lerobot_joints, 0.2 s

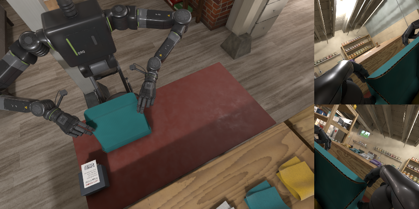R joints 60 65 -72 124 24 -24 65, 476 -130 236, 39 46 -80, 74 36 57, 39, tips 16 21 124, 24 75 125, 6 75 125, -10 40 66, -21 39 59. L joints 79 66 -95 124 8 -21 85, 476 132 236, 39 -46 -80, -73 37 -57, 39, tips 16 -20 124, 24 -75 125, 6 -75 125, -10 -40 66, -21 -39 60. Torso joints 338. Base. Camera 853 83 932, -45 16 -88, 42 91 -5
{"right_j1.pos": 59.7, "right_j2.pos": 65.3, "right_j3.pos": -72.1, "right_j4.pos": 124.0, "right_j5.pos": 23.5, "right_j6.pos": -24.2, "right_j7.pos": 65.0, "right_grip.pos": 41, "right_thumb_x.pos": 15.6, "right_thumb_y.pos": 20.5, "right_thumb_z.pos": 123.8, "right_index_x.pos": 23.8, "right_index_y.pos": 74.6, "right_index_z.pos": 124.9, "right_middle_x.pos": 6.2, "right_middle_y.pos": 75.1, "right_middle_z.pos": 125.2, "right_ring_x.pos": -10.1, "right_ring_y.pos": 39.9, "right_ring_z.pos": 65.8, "right_little_x.pos": -21.2, "right_little_y.pos": 39.4, "right_little_z.pos": 59.4, "left_j1.pos": 79.3, "left_j2.pos": 66.3, "left_j3.pos": -95.0, "left_j4.pos": 123.7, "left_j5.pos": 8.4, "left_j6.pos": -21.4, "left_j7.pos": 85.5, "left_grip.pos": 41, "left_thumb_x.pos": 15.7, "left_thumb_y.pos": -20.5, "left_thumb_z.pos": 123.8, "left_index_x.pos": 23.5, "left_index_y.pos": -74.7, "left_index_z.pos": 125.2, "left_middle_x.pos": 6.5, "left_middle_y.pos": -75.1, "left_middle_z.pos": 125.3, "left_ring_x.pos": -10.0, "left_ring_y.pos": -40.4, "left_ring_z.pos": 65.8, "left_little_x.pos": -21.0, "left_little_y.pos": -39.3, "left_little_z.pos": 59.6, "t1.pos": 338.0, "forward.pos": 0.0, "left.pos": 0.0, "turn_left.pos": 0.0}

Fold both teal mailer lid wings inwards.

{"right_j1.pos": 54.8, "right_j2.pos": 66.1, "right_j3.pos": -69.7, "right_j4.pos": 126.6, "right_j5.pos": 18.7, "right_j6.pos": -24.8, "right_j7.pos": 68.0, "right_grip.pos": 40, "right_thumb_x.pos": 23.8, "right_thumb_y.pos": 22.1, "right_thumb_z.pos": 124.4, "right_index_x.pos": 23.8, "right_index_y.pos": 74.7, "right_index_z.pos": 125.1, "right_middle_x.pos": 6.3, "right_middle_y.pos": 75.3, "right_middle_z.pos": 124.9, "right_ring_x.pos": -10.1, "right_ring_y.pos": 39.8, "right_ring_z.pos": 65.7, "right_little_x.pos": -20.9, "right_little_y.pos": 39.5, "right_little_z.pos": 59.6, "left_j1.pos": 75.1, "left_j2.pos": 67.4, "left_j3.pos": -92.9, "left_j4.pos": 126.3, "left_j5.pos": 4.5, "left_j6.pos": -22.7, "left_j7.pos": 87.5, "left_grip.pos": 38, "left_thumb_x.pos": 23.7, "left_thumb_y.pos": -22.5, "left_thumb_z.pos": 123.8, "left_index_x.pos": 24.0, "left_index_y.pos": -74.6, "left_index_z.pos": 125.4, "left_middle_x.pos": 6.5, "left_middle_y.pos": -74.9, "left_middle_z.pos": 125.3, "left_ring_x.pos": -10.0, "left_ring_y.pos": -40.5, "left_ring_z.pos": 65.2, "left_little_x.pos": -20.7, "left_little_y.pos": -39.4, "left_little_z.pos": 59.6, "t1.pos": 337.9, "forward.pos": -0.1, "left.pos": 0.1, "turn_left.pos": 0.0}
